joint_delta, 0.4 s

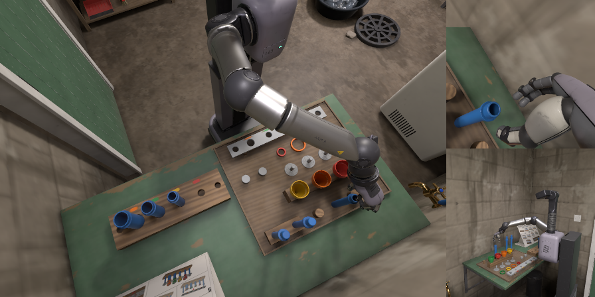R joints 113 24 57 73 -87 -46 43, 652 -60 202, -1 0 -100, 99 16 -1, 40, tips 13 13 104, 20 66 105, 6 66 105, -8 34 55. Torso joints 814. Base. Camera 570 -426 869, -33 15 -93, 49 87 -3

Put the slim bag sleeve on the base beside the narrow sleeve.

R474475504460510512477501t500500500i500500500m500500500r500500500 B500500500
